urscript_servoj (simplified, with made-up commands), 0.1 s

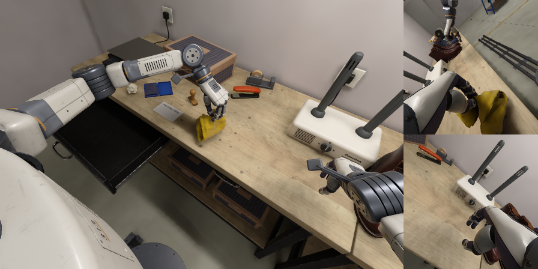R joints 117 71 -123 113 -115 48 -131, 566 -334 1032, 9 1 -100, 99 7 9, 34, tips 15 22 125, 24 71 125, 6 71 125, -10 40 66, -21 39 60. L joints 75 30 -67 77 104 -74 -50, 593 65 1021, 0 -6 -100, 2 100 -6, 0, tips 14 -37 125, 24 -51 125, 7 -51 126, -10 -43 56, -22 -42 51. Torso joints 720. Base. Camera 166 -186 1510, 52 37 -77, 61 -79 3
right: servoj([2.0448, 1.2404, -2.1435, 1.9675, -2.0131, 0.8333, -2.2886])
right: rq_move(166)
right: set_thumb([0.015, 0.022, 0.125])
right: set_index([0.024, 0.071, 0.125])
right: set_middle([0.006, 0.071, 0.125])
right: set_ring([-0.010, 0.040, 0.066])
right: set_little([-0.021, 0.039, 0.060])
left: servoj([1.3144, 0.5234, -1.1747, 1.3406, 1.8173, -1.2985, -0.8647])
left: rq_move(255)
left: set_thumb([0.014, -0.037, 0.125])
left: set_index([0.024, -0.051, 0.125])
left: set_middle([0.007, -0.051, 0.126])
left: set_ring([-0.010, -0.043, 0.056])
left: set_little([-0.022, -0.042, 0.051])
set_torso([0.720])
set_base([0.000, 0.000, 0.0000])

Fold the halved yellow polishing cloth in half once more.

right: servoj([2.0435, 1.2400, -2.1440, 1.9677, -2.0151, 0.8322, -2.2868])
right: set_thumb([0.015, 0.023, 0.125])
right: set_ring([-0.010, 0.040, 0.065])
left: servoj([1.2974, 0.5131, -1.1927, 1.3342, 1.8303, -1.2512, -0.8789])
left: set_thumb([0.016, -0.051, 0.121])
left: set_index([0.022, -0.046, 0.123])
left: set_middle([0.005, -0.043, 0.123])
left: set_ring([-0.010, -0.043, 0.055])
left: set_little([-0.021, -0.041, 0.051])
